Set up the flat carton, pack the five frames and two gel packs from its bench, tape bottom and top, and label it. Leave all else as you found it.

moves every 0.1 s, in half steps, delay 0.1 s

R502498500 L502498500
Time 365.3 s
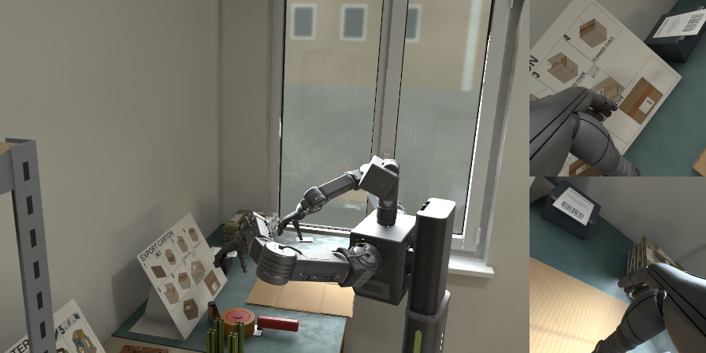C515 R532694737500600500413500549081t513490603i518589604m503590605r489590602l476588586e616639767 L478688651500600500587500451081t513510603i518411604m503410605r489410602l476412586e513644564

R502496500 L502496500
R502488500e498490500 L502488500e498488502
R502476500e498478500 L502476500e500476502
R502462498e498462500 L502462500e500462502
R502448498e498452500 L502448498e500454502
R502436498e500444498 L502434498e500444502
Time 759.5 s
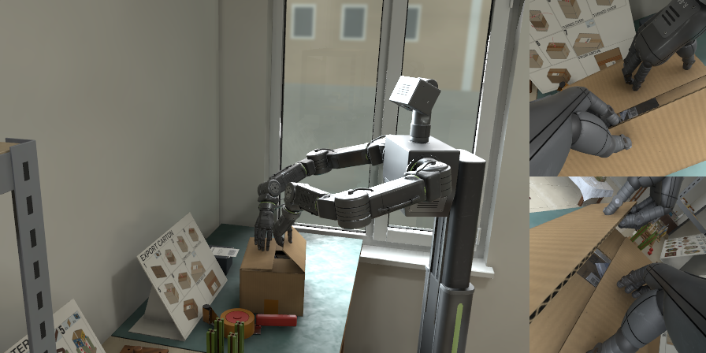C515 R509681686500600499485499401081t516490603i518587605m503590605r490590602l476588586e562621759 L525668661538589526592460504000t513468605i518456605m504455605r489454602l477451592e565611583

Rm501499501 Li500504498r501503499
hold
L500508500t501488496i500502499m500501500r500502499l501503499
Lt500501500i499500500m501500500r499500500l500501500
L496510500i500499500m500499500r500499500l500499500
L494510500t500501500i500498500m500498500r500498500l500498500
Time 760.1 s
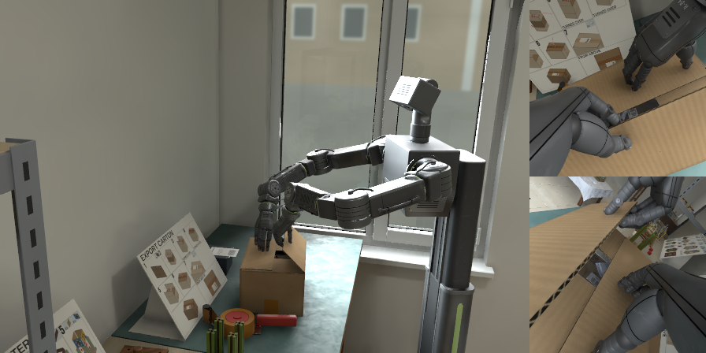C515 R509681686499600499485499401081t513489603i518589604m503590605r490590602l476588586e562621759 L525668661538589526592460504002t513470605i518455605m503455605r489454602l477451592e565611583

Rm502499501 L492510500t500500499i500497500m500497500r500497500
L490510498t500501499i500496500m501497500r500496500l499497500
L490510498498500502500t500506498i500492500m501492500r500492500l499493500
L488510500t500510498i500487500m500488500r500488500l500492500
L488512500498502506500t500513498i500485501m500485501r501490500l499487500
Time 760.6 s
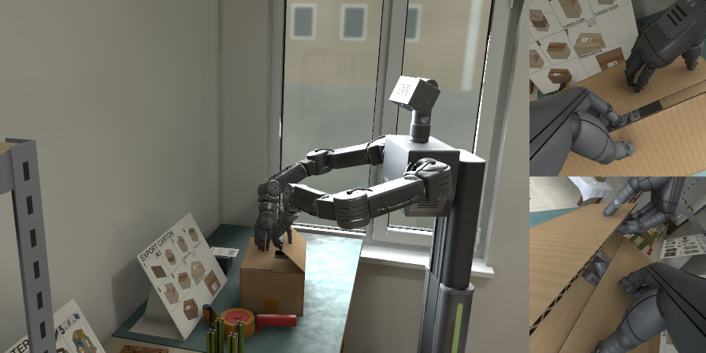C515 R508681686499600499485499401081t513489603i518589604m503590605r490590602l476588586e562621760 L523670661537589526592460505017t513478605i518449605m504449605r489448602l477445592e565612584

Rm501499500 L486514500496504508500t500510498m499490500r500491500l501492500
L486516502496508510500t500506499i500495500r500494500l500494499
L486518504494510512500t500500499
L484520504494512514500t500497500
L484522504492512518500t500496500
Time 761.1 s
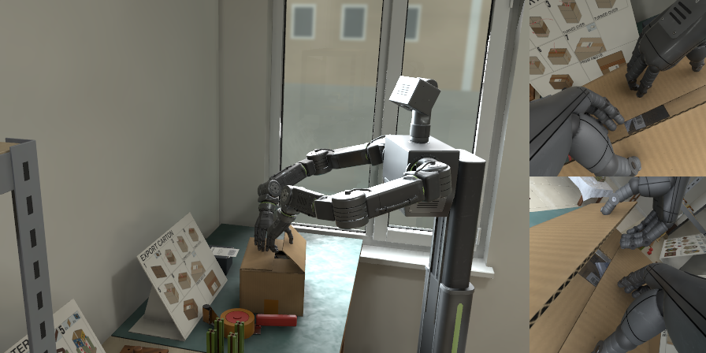C515 R509681686499600499485499401081t513489603i518589604m503590605r490590602l476588586e562621759 L520672661533592522594465502043t513492603i518437605m503437605r489436602l477435592e564612586

L484524506492514520500t500494500
L486524506490516522500t499493500
Rm502498501 L488526506488520526500t499492501
L492526508486522528500t499491501
L494528508486526532500t499490501
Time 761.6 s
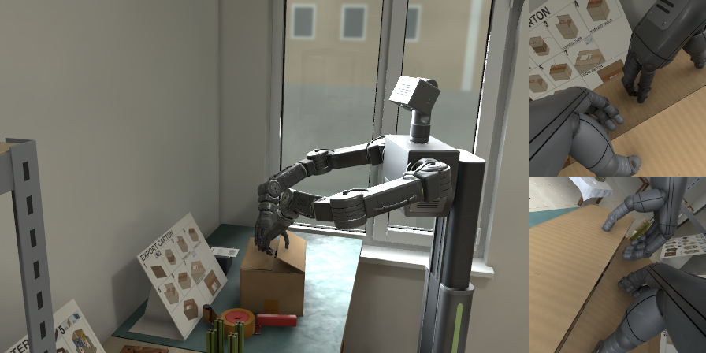C515 R509681686499600499485499401081t513489603i518589604m503590605r490590602l476588586e562621759 L516676662523597513597478494042t514491604i518437605m503436605r489436602l477434591e563613588

L496528508486526534500t498490500
L496528506486526534500t498489499
L498524506488522528500t498489499
L500518504490516522500
Lt499493499
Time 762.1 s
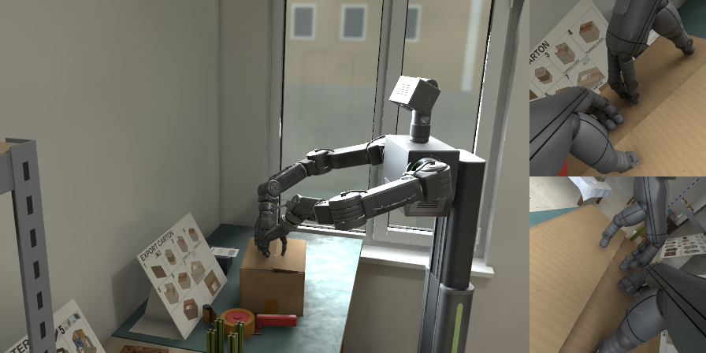C515 R508681686499600499485499401081t513489603i518589604m503590605r490590602l476588586e562621759 L515681663504600502598496480034t512484604i518437605m503437605r489436602l477434591e563615589

hold
Rm501498501 Lm501499501
Lt500497500i500498501
L500508500500502500500t500498500
Lt500500501
Rm501498501 Lt500501500
